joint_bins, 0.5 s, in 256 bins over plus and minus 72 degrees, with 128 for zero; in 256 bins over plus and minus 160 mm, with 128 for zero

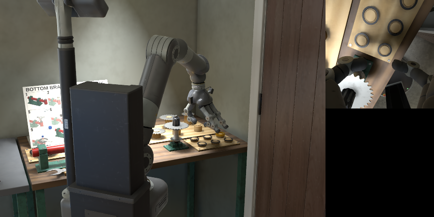R joints 22 20 20 93 -30 73 93, 628 -73 102, 10 -3 -99, -40 -92 -1, 46, tips 0 -36 159, 30 123 159, 0 33 160, -30 125 156. Torso joints 562. Base. Camera -1137 -600 683, 89 36 -26, 37 -93 -1

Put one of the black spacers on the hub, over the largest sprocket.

127 138 124 127 129 130 133 78 128 128 128 128 128 128 128 128 128 128 128 128 128 128 128 128
